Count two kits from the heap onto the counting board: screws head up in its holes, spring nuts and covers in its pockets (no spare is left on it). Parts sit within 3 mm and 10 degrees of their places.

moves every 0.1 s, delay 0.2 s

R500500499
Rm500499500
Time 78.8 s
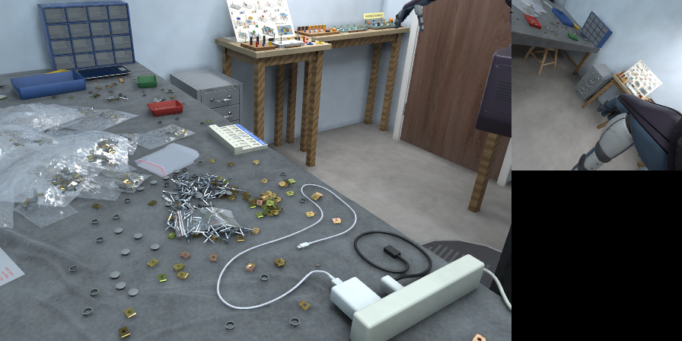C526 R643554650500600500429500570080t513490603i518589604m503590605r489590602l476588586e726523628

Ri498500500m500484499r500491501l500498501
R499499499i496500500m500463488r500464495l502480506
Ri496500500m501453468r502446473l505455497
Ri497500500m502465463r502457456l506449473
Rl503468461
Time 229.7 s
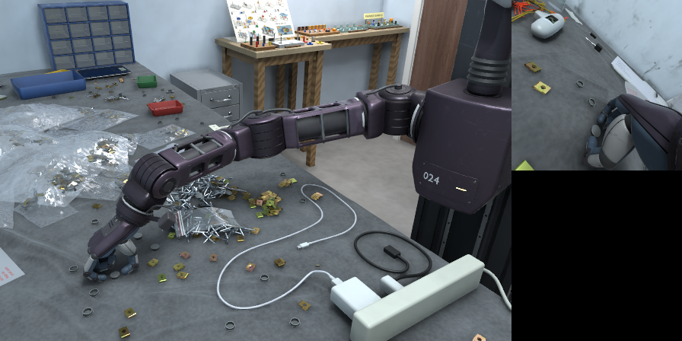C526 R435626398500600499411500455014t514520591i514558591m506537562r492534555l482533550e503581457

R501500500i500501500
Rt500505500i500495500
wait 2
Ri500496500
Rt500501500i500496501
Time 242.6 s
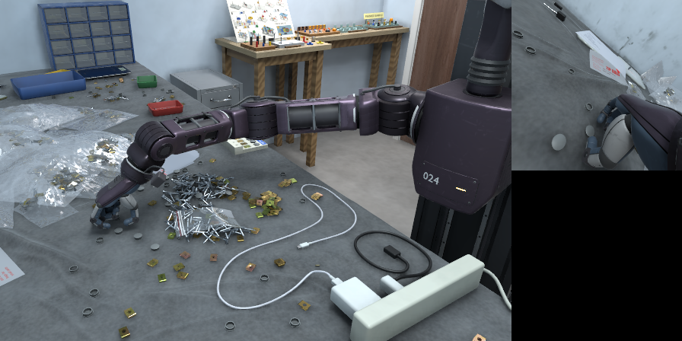C526 R428624433500600499404500470015t514520591i514559592m506537562r492534555l483532550e502582483

hold
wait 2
Rt500505500i500495501
hold
hold
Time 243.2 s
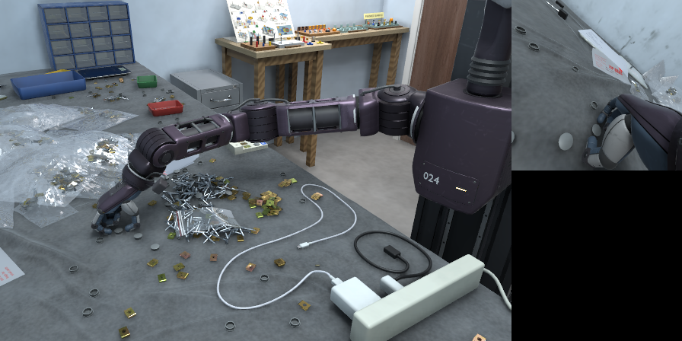C526 R428626432500600499404500470014t514520591i514558591m506537562r492534555l483532550e502583483

Rt500502500i501495500
Ri501495500
Rt500502500i501495500
Rt500500499i500499499
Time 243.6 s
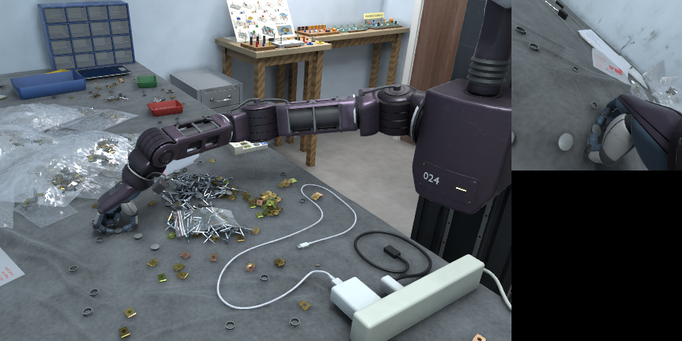C526 R428626432500600499404500470007t514525591i515552592m506537562r492534555l483532550e502583483

Rt500503498i500497498m500500498r500500498l500500498
Rm500500497
Rt501504498i501496499r500500497
Rm500500497l501500498
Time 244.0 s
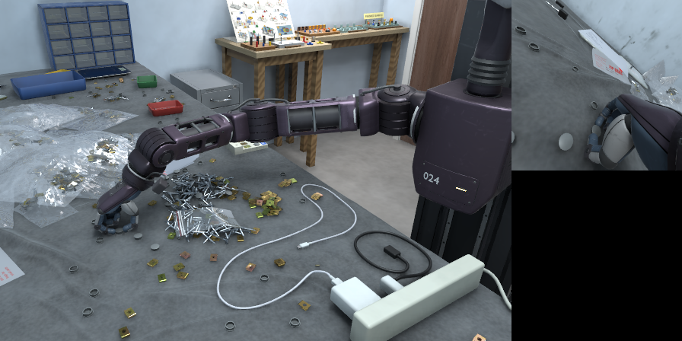C526 R428626432500600499404500470006t514525590i515551591m506537560r492534554l482533548e502583483

Rr499500498
Rm500500497r499500498l500500498
R501500500
R501497500t500502500m500500498r500501498
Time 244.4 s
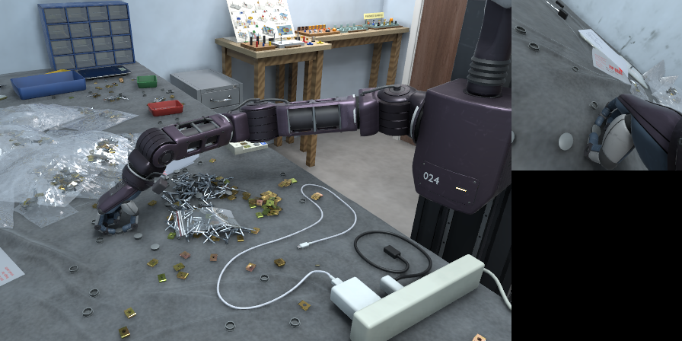C526 R428626432500600499404500470006t515526590i516551591m506537557r492534552l483533547e502583483

R501492501i500497499l500501499
R502485503
R504477506m500500501
R509473517t500502499r500500501
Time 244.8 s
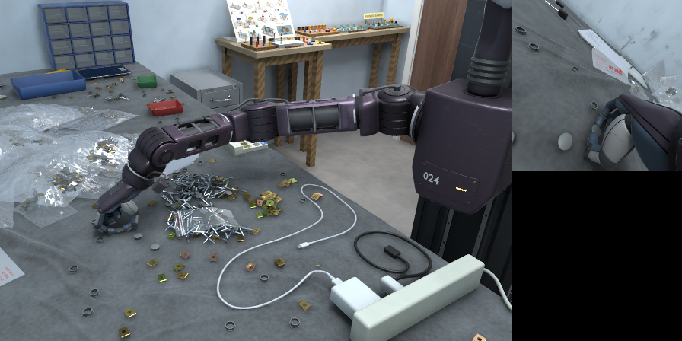C526 R428624433500600500404500471006t515525590i515551592m506537555r492535550l482533545e502582483

R515474533i500498499l500500501
R520480547m500500501
R524490555
R525497558m500500501
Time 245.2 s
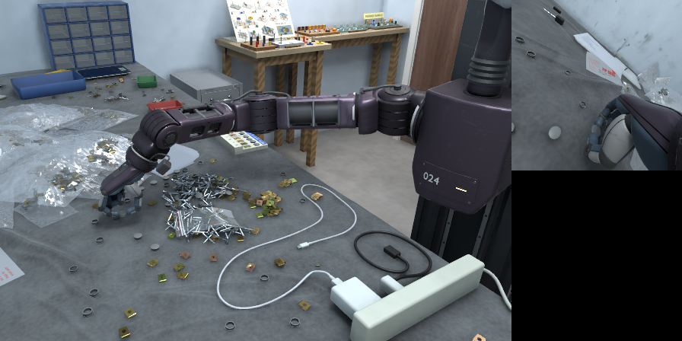C526 R432615440500600500404499471006t515525590i515551592m506537556r492535550l482534545e505579496

R526499559r500500501
R526499559t500501500
R526499559
R526500559m500500501l501500501
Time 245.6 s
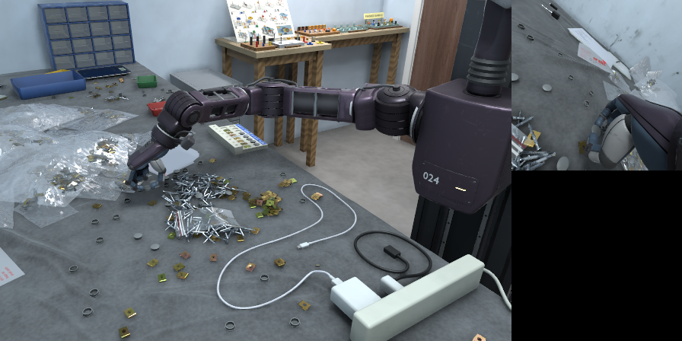C526 R441614462499600500404499471006t515525590i515551592m506537557r492535551l482534546e515576517

R525500558
R525500558
R525499558e541483533
R526499559
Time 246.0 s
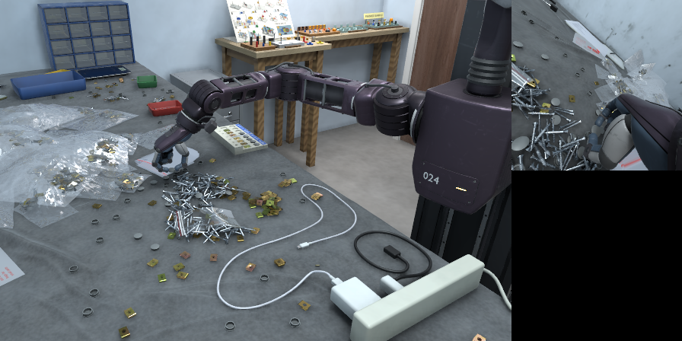C526 R451614484499600499404499470006t515525591i515551592m506537558r492535552l482533547e530569533

R525499558
R525500559
R525500558
R524500557e536499515
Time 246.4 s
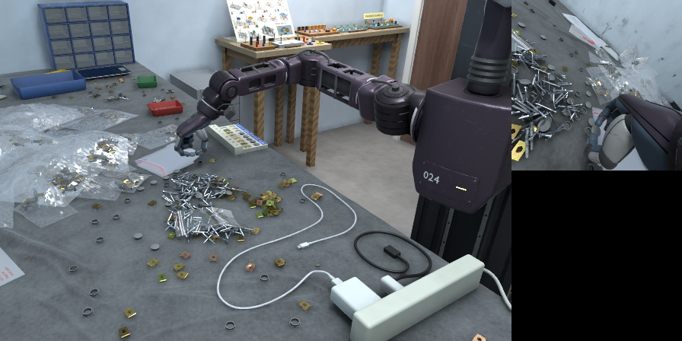C526 R461614507500600499404499470006t515525591i515551592m506537558r492535552l482533547e546564543

R524500557
R524500558
R525500558
R525499558
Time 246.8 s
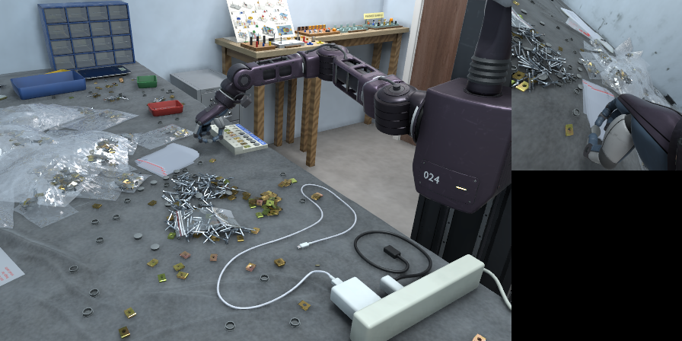C526 R470614529500600499404499470006t515525591i515551592m506537558r492535552l482533547e559564548

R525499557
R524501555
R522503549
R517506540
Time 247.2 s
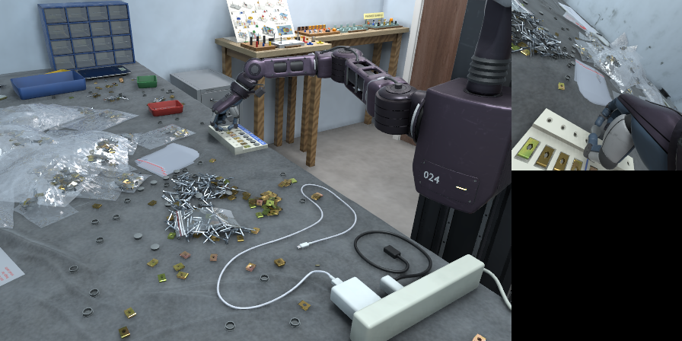C526 R480614551500600499404499471006t515525591i515551592m506537558r492535552l482533547e568567550

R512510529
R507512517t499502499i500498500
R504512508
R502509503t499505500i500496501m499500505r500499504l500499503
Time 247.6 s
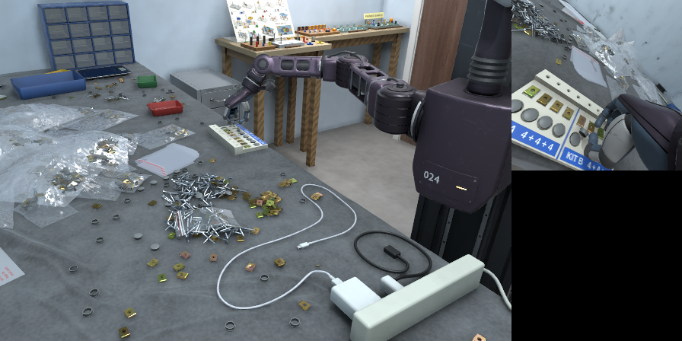C526 R487617565500600499404500470004t515526590i515549591m506537558r492535552l482533547e570571550

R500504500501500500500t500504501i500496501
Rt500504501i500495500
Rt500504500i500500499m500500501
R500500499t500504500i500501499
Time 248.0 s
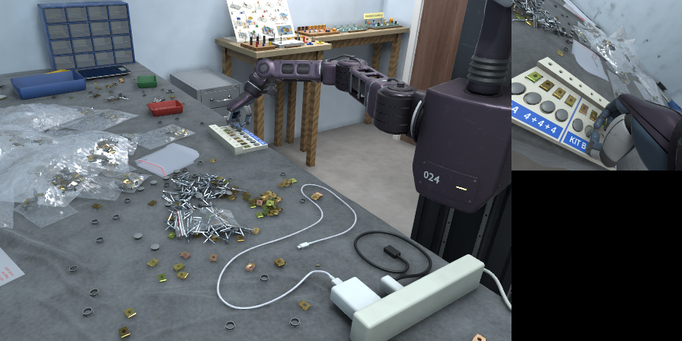C526 R487620567500600500404500470000t514530590i516546592m505537562r492534555l482532549e570572550

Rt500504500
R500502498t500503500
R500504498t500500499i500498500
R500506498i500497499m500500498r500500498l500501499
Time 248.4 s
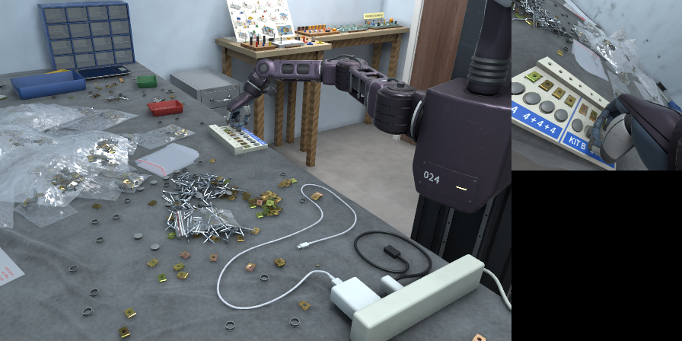C526 R487620567500600500404500470000t514535590i516546591m505537562r492534555l482532550e570572550

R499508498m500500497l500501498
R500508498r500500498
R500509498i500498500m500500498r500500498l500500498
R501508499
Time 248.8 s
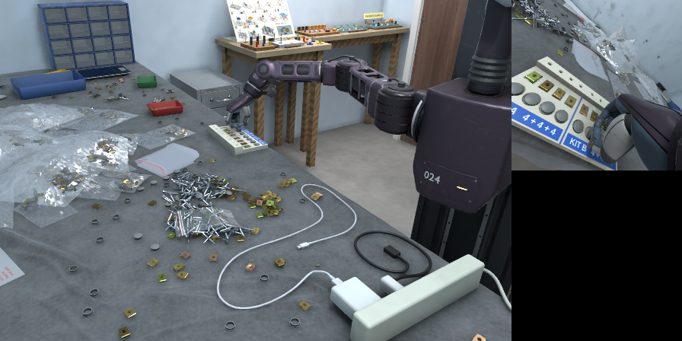C526 R487620567499600500404499470000t514535587i516545590m505537560r492534554l482533548e570573550

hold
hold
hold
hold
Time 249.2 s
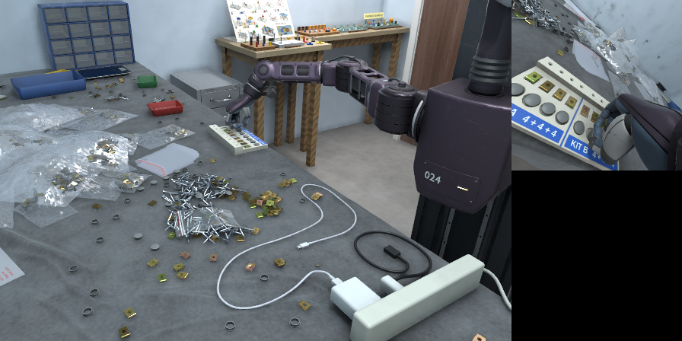C526 R487621566499600500404499470000t514536586i516545590m505537559r492534552l482533547e570573550

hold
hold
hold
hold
